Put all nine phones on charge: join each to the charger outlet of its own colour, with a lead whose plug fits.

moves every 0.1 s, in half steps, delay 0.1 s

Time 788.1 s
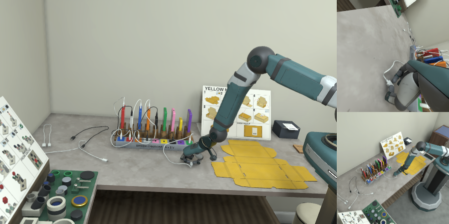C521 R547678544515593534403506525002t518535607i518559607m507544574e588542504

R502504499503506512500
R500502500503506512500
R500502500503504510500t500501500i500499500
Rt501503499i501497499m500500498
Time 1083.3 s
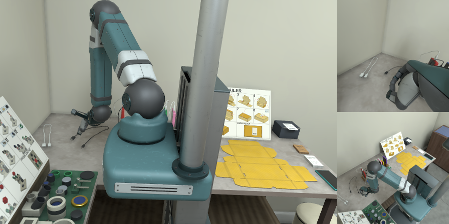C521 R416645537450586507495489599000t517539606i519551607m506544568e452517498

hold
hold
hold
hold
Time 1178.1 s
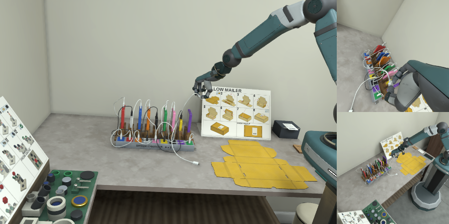C521 R547601556494600497439499579002t518533607i518557608m507545563e619494485

R467566508494520521500
R472554504494516516500
R484530503497510509500
R494510502
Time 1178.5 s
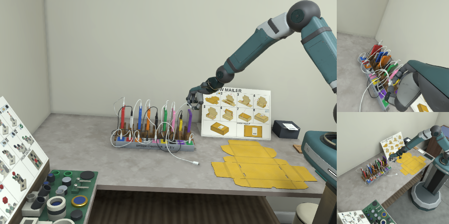C521 R539615558480598494451496587002t518533607i518557608m507545563e610502492

R500500500501500502500
hold
hold
hold
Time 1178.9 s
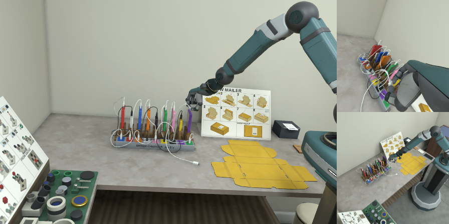C521 R539615558479598494451495587002t518533607i518557608m507545563e610503493

hold
hold
Rt499516491
hold
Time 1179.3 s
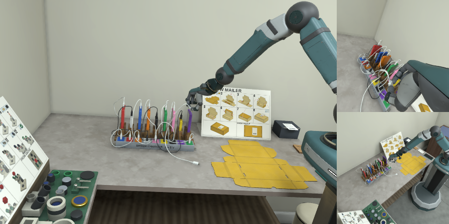C521 R539615558479598494451495587002t518533607i518557608m507545563e610503493

hold
hold
Ri504483488
hold
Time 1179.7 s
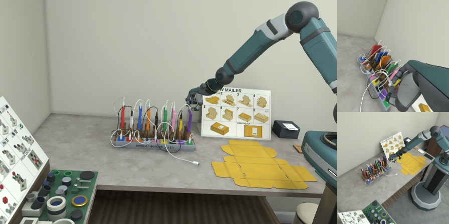C521 R539615558479598494451495587002t516534607i518557609m507545563e610503493

hold
R510508528499510504500
R523518556496520507500t502514493i504484489
R530524566495524510500t501513494i503485490
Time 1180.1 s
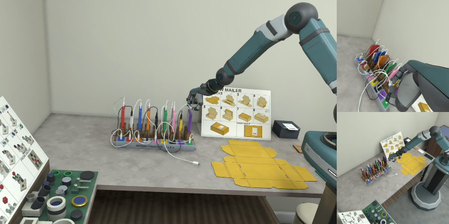C521 R540616562477597495456494590002t516534607i518557609m507545563e610504494

R529522564495524512500t501512494i503486490
R533520561497524511500t501511494i503487491
R533518563497522509500
R527522565497520509500t502510495i502488492
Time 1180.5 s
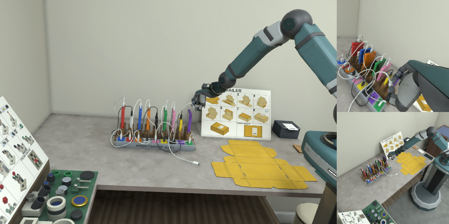C521 R546621575468595496473495596002t516534607i519557609m507545563e611509501

R518526568499518511500
R512528567499518511500
R509528566498516509500
R507532560500514508500
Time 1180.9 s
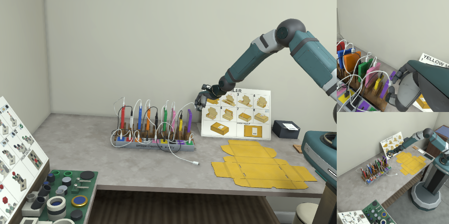C521 R549626590461592499487496599002t516533607i518557609m507545563e611517509

R507536552500512508500
R505540532
R503538510
R500532500
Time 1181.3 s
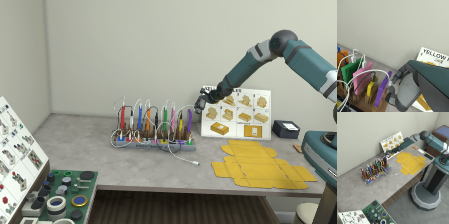C521 R550634599458591501494496600002t516533607i519557609m507545563e610527516

R498524501
R494512500
R493504498
R491498498500498500500
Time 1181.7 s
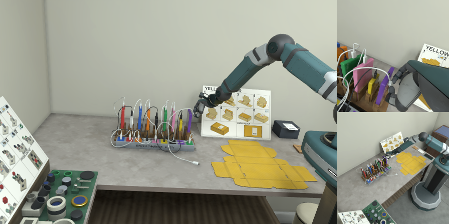C521 R549639599457590502494495600002t516533607i519557609m507545563e609531517

R492498500
hold
hold
R499500498
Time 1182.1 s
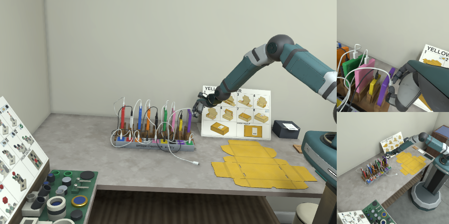C521 R548639599457590501493495600002t516533607i519557609m507545563e608531517

hold
hold
hold
hold
R498500501499504504500t502509496i502490493
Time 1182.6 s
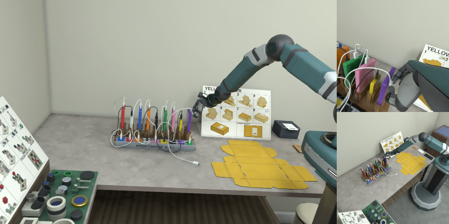C521 R548639599457590501493495600002t516533607i519557609m507545563e608531517

R496500499500506506500t502508496
R494500500501496498500t502507497i502491494
R494500500503488489500t501507497
R494500502501496496500
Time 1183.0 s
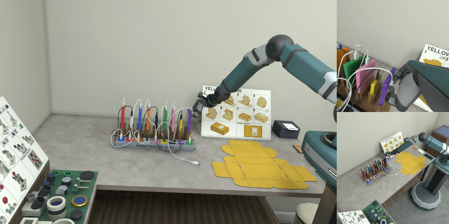C521 R547638599457590501493495600003t517533607i518557608m507545563e608531517

R496500501499504504500i502492495
hold
R496500501500500500500t501507497
R496500501499498498500
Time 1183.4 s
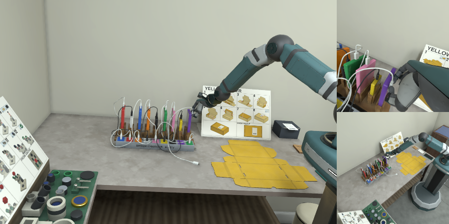C521 R547639599457590501493495600003t517533607i519556608m507545563e608531517

Ri501493496
hold
hold
hold
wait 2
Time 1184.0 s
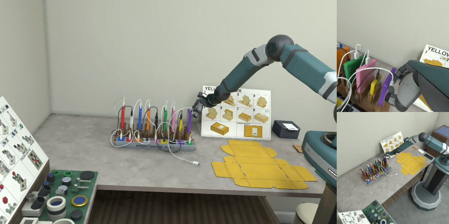C521 R547639599457590501493496600003t517533607i519556608m507545563e608531517

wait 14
Rt502507497i500493497
hold
hold
hold
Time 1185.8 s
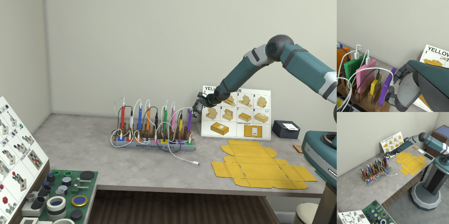C521 R547638599457590501493495600003t517533607i518557608m507545563e608531517

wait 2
Rt503511494i502490494m500500501
Rt503516491i503486491
R502498501
R509492502500500500500m500500499
R509476502
R505460503500500500500
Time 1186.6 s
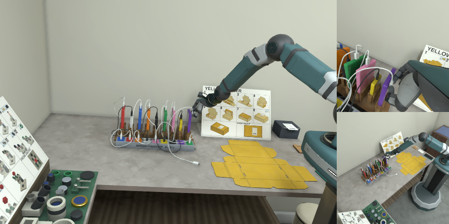C521 R548638599457590501493495600003t518533607i519557608m507545564e608531517

R498462507506500505500
R491472513511502509500
R489488518516502512500
R489498520519502515500
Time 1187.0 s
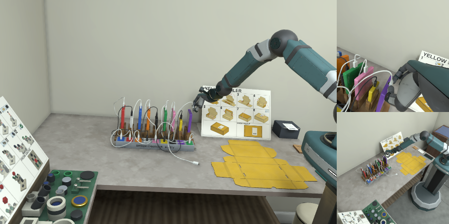C521 R547630601454589506494491599002t518533607i519557608m507545563e609527515

R491508517514502513500
R493510512509502508500
hold
hold
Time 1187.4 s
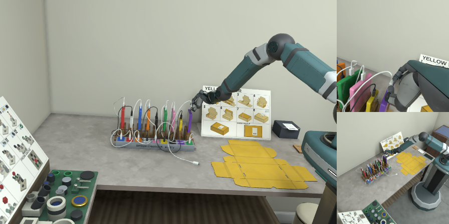C521 R545631605447584515497480598002t518533607i519557608m507545563e609531517

hold
R500500500
hold
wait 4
R492498500492498494500
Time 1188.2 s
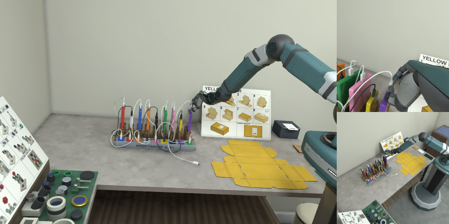C521 R545631605447583516497480598002t518533607i519557608m507545563e608531517

R483496499482498489500
R479498500479496485500
R483502499481496487500
R492510500489498493500
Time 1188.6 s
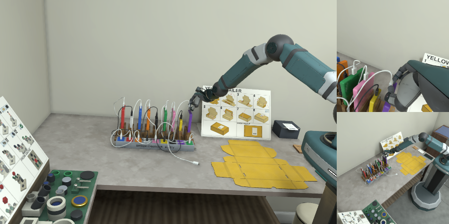C521 R542631604453588506494490599002t518533607i519557608m507545563e607532517

R498516501
R502512501
R506504500
R508500500500502500500
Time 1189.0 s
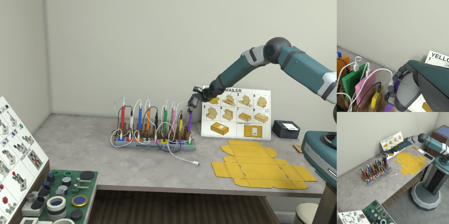C521 R541633604456590501493495600002t518533607i519557608m507545563e607534518

R508500500
R508500500
R507500502
hold
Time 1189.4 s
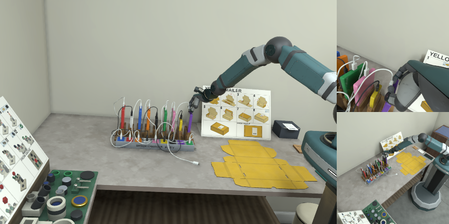C521 R543634604456590502494495600002t518533607i519557608m507545563e607533518

hold
hold
hold
hold
hold
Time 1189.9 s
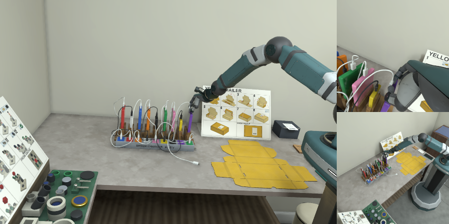C521 R543634605456590502494495600002t518533607i519556608m507545563e607533518

Rt502518490i503484489
Rt502519489i503483488
hold
Ri503482488
Ri503482488
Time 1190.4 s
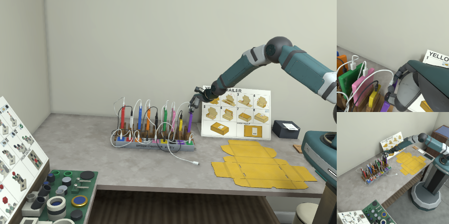C521 R543634605456590502494495600002t518533607i519557608m507545563e607533518

hold
hold
hold
Rt502516491i503486491
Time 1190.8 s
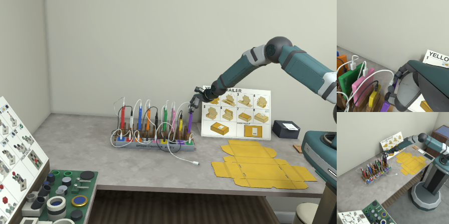C521 R543634605456590502494495600002t518533607i519556608m507545563e607533518

Rt501511494i502490494m500500499
Rt501510495i502491495
hold
R502500499
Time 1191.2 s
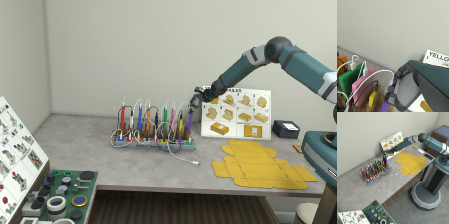C521 R543634605456590502494495600002t518533607i520556609m507545562e607533518

R504500501
hold
hold
R498496499
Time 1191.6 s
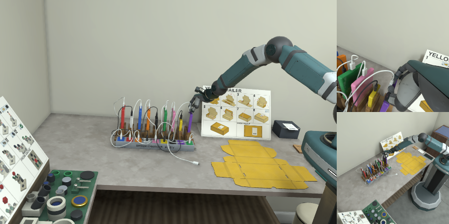C521 R544634605456590502494495600002t518533607i520556609m507545562e608533518

R496492499
R498488499
R500486500
R506492500507502504500
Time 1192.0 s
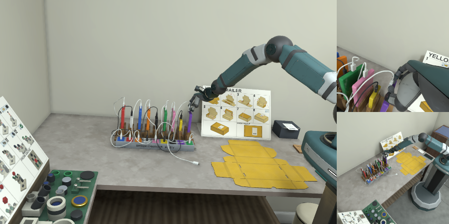C521 R543632605456590502494495600002t518533607i520556609m507545562e608532517

R515498500518502511500
R514500498520502513500
R508502498518500511500
R504504499512500507500
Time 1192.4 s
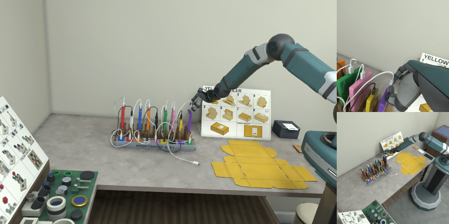C521 R545631605450586511496485599002t518533607i520556609m507545562e609530517

hold
hold
hold
hold
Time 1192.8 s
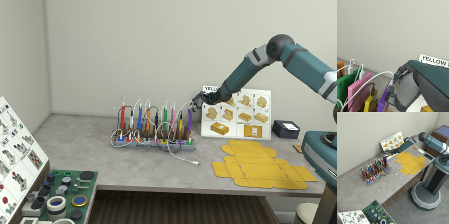C521 R546631605448584516496479598002t518533607i520556609m507545562e609531517

R500504500499498496500
R500508500498496492500
R500506500
R500502500499498498500
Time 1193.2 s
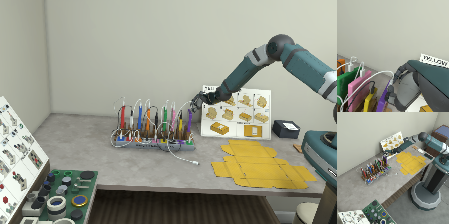C521 R546632605451586514494480598002t518533607i520556608m507545562e609531518

hold
hold
R500502500500500500500
hold
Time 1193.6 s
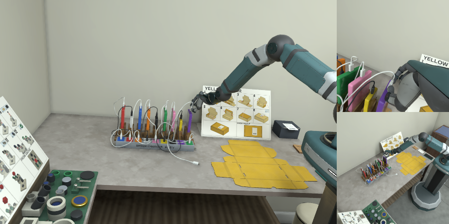C521 R546632605451586514494480598002t518533607i520556608m507545562e609531518

hold
Rt502511494i501489493m500500501
Rt502513493i501487492
Rt502515492i502486491
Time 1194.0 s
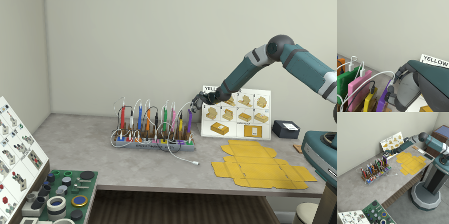C521 R546633605451586514494480598002t518533607i519556608m507545562e609532518

hold
Rt502511495i500489493
hold
Rt502514493i502487492
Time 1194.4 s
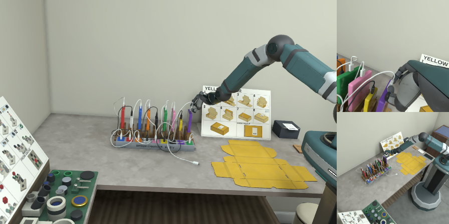C521 R546633605451586514494480598002t518533607i519556608m507545563e609532518

R498502499t502516491i503486490
R496502499t502518490i504484489
Rt502520489i504483488
hold
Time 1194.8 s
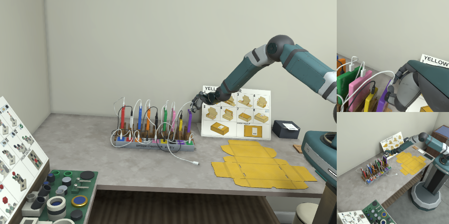C521 R545633605451586514493480598002t519533607i518556608m507545563e608532518

hold
R498502501
R496502501
hold
hold
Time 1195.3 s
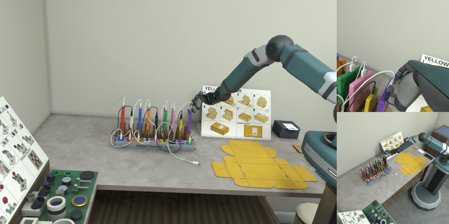C521 R545633605451586514493480598002t518534607i518556608m507545563e608532518

hold
R498502501
hold
hold
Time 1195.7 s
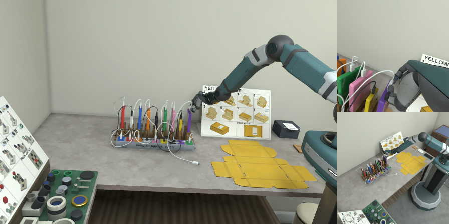C521 R545632605451586514493480598002t518534607i518556608m507545563e608532518

R498502501492498494500
R496502501486498487500
R496502501481498485500t502518490i504484489
R494504502481498485500t502518489i504483488
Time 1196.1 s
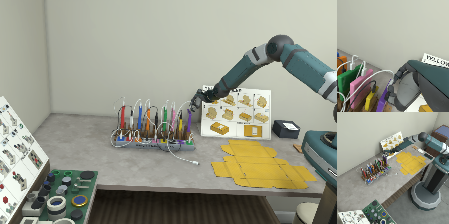C521 R545633605456589507491488599002t518534607i518556608m507545563e608532517

R496504501489498491500t502519489i504482488
hold
hold
R500506500499502502500
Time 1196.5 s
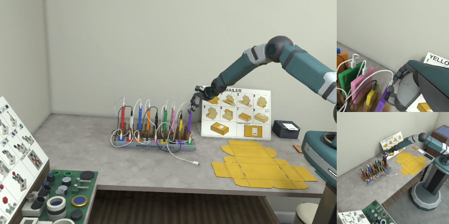C521 R544633605461592500490495599002t518534607i518556608m507545563e608532518

R499508498499504504500
R499508498500500500500
R498510499501496496500
R498512499499498498500
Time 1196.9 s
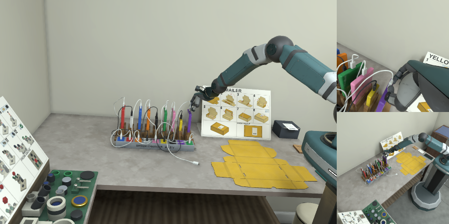C521 R544633605460592501490495599002t518534607i519556608m507545563e608533518

R499514498499502502500
R499512498499504504500
hold
hold
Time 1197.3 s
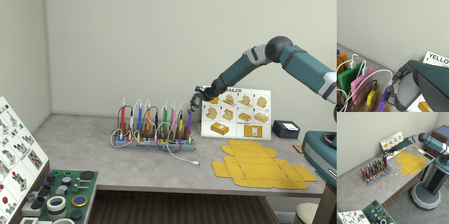C521 R544633605459591501492495600002t518534607i519556608m507545563e608533518

R499514498499504504500t503522487i505480486
R499516498498506507500t503524485i505479484
R498516499499502502500t503524484
R498518499499498498500i505478483
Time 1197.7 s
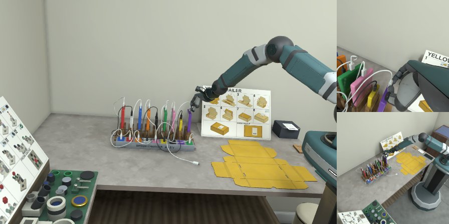C521 R544633605456590502495495600002t518534607i518556608m507545563e608533518

R497520497500500500500
R497522497499502502500
R498522499499502502500
hold
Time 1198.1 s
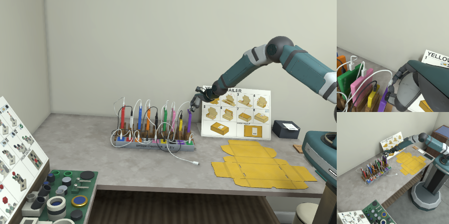C521 R544633605455589503495495600002t518534607i519557608m507545563e608533518

hold
R497522497499498496500t503527481i505475481
R497524497498496494500t504528480i506475480
R497526497497498497500
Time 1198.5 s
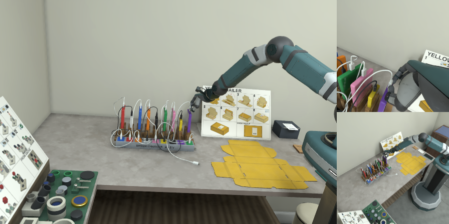C521 R544633605456590502494494600002t518534606i519557608m507545563e608533518

R497526497498502501500
R497526497499500498500
R497528497498496494500t504528480
R497530497499498496500
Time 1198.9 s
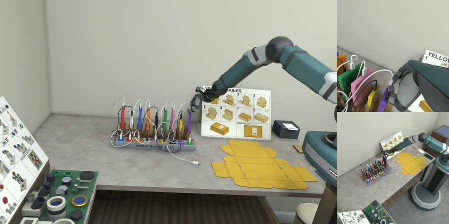C521 R544633605456590502493494600002t518534606i519557608m507545563e608533518

R497528497498502501500
hold
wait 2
R498508499
R500500500t503521487i505478485
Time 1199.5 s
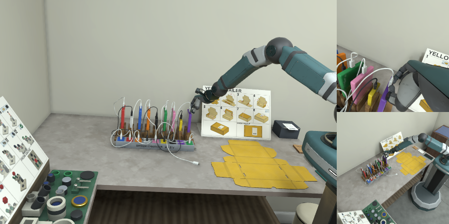C521 R545635605456590502494495600001t517535606i518558609m507545563e607534518

R500500500t501508496i502492496
Rt500499500i500501500
Rt500496501i499503500
Rt500494501i499505500
